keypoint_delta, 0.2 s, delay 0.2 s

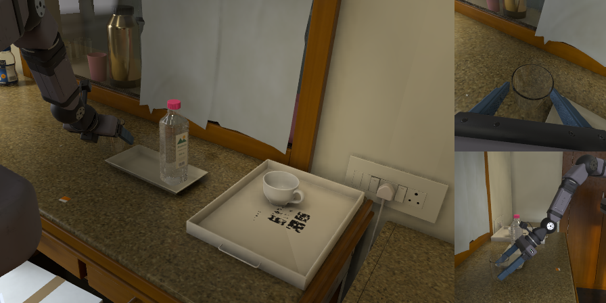R -304 507 1048, 12 62 77, 99 -1 -15, 100. Camera 550, 3 45 89, 100 -6 0

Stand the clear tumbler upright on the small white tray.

R501501500537500494458501507
